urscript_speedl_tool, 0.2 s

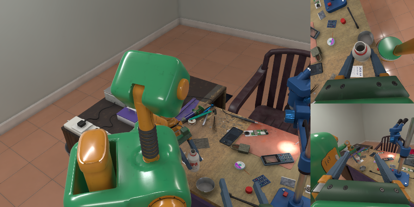R 157 670 533, -3 11 99, 97 25 1, 80. L 69 932 867, 42 83 -37, -78 11 -62, 44. Camera 1018, -5 59 81, 100 9 0

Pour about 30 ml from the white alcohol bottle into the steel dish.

speedl(in_tool([0.000, 0.000, 0.000, 0.00, 0.00, 0.00]), a=5) # right
rq_move(0) # right
speedl(in_tool([0.061, -0.071, 0.060, 0.00, -0.20, 0.65]), a=5) # left
rq_move(127) # left
